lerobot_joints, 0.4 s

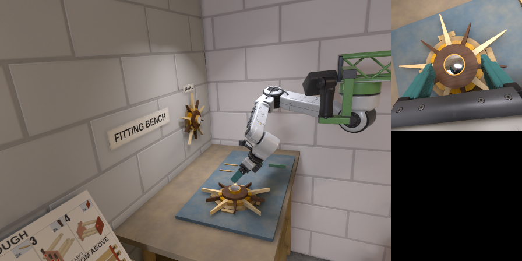R joints 22 101 -104 118 -124 84 110, 784 177 141, 62 -9 -78, -14 -99 0, 85. Torso joints 446. Base. Camera 442 1172 679, 46 -84 -28, -89 -46 -9
{"j1.pos": 22.2, "j2.pos": 101.4, "j3.pos": -103.9, "j4.pos": 118.4, "j5.pos": -124.1, "j6.pos": 83.8, "j7.pos": 110.5, "grip.pos": 90, "t1.pos": 445.8, "forward.pos": 0.0, "left.pos": 0.0, "turn_left.pos": 0.0}

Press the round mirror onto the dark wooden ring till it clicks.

{"j1.pos": 24.3, "j2.pos": 104.9, "j3.pos": -101.0, "j4.pos": 127.4, "j5.pos": -120.6, "j6.pos": 87.7, "j7.pos": 115.3, "grip.pos": 100, "t1.pos": 446.9, "forward.pos": 0.1, "left.pos": 0.0, "turn_left.pos": 0.0}
